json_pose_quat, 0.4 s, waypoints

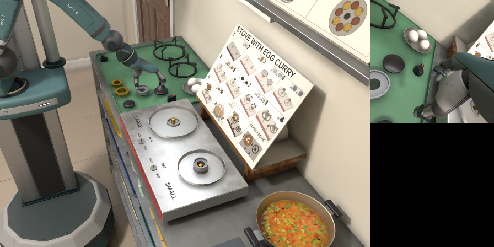R 180 492 96, 0 0 -100, 26 96 0, 70, tips 15 4 124, 21 89 125, 4 90 125. Base. Camera 1341 178 887, -72 29 -63, 37 93 0
{"arm": {"position": [0.180, 0.492, 0.096], "rotation": [0.001, 0.133, 0.991, 0.001], "gripper": 0.070, "thumb": [0.015, 0.004, 0.124], "index": [0.021, 0.089, 0.125], "middle": [0.004, 0.090, 0.125]}, "base": [0.000, 0.000, 0.000]}

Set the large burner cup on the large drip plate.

{"arm": {"position": [0.088, 0.488, 0.069], "rotation": [0.000, 0.045, 0.999, 0.000]}}
